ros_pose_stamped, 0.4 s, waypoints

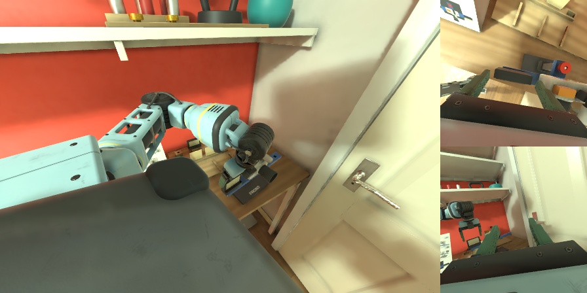R 386 -176 262, 63 69 36, 74 -67 -1, 62. L 364 302 207, 2 33 -94, 100 -2 1, 96. Base. Head 51 39. Camera 112 67 617, 49 61 -63, 78 -63 0
right_pose: {position: {x: 0.3864, y: -0.1762, z: 0.2620}, orientation: {x: -0.520, y: -0.227, z: -0.751, w: 0.338}}
right_gripper: {position: 0.0621}
left_pose: {position: {x: 0.3637, y: 0.3023, z: 0.2074}, orientation: {x: -0.703, y: -0.692, z: -0.123, w: 0.114}}
left_gripper: {position: 0.0962}
base: {forward: 0.0000, left: 0.0000, turn_left: 0.000}
head: {pan: 0.889, tilt: 0.676}

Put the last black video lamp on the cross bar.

right_pose: {position: {x: 0.3864, y: -0.1763, z: 0.2618}, orientation: {x: -0.520, y: -0.227, z: -0.751, w: 0.338}}
left_pose: {position: {x: 0.3674, y: 0.3448, z: 0.2158}, orientation: {x: -0.711, y: -0.684, z: -0.123, w: 0.105}}
left_gripper: {position: 0.1042}
base: {forward: 0.0000, left: 0.0001, turn_left: 0.001}
